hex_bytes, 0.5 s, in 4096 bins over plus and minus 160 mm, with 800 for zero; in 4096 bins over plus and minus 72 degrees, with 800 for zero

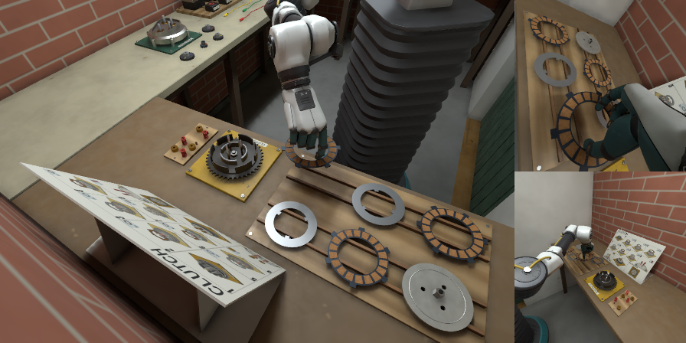R 94 435 440, 0 100 0, 30 0 -95, 27, tips 18 15 125, 23 80 126, 6 35 76, -9 33 67, -20 32 67. Base. Camera 558, -4 76 65, 100 6 0

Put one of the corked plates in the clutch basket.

70A73A7FB8017FDA4A6C2800800800800800800800800800800800800800800800800800800
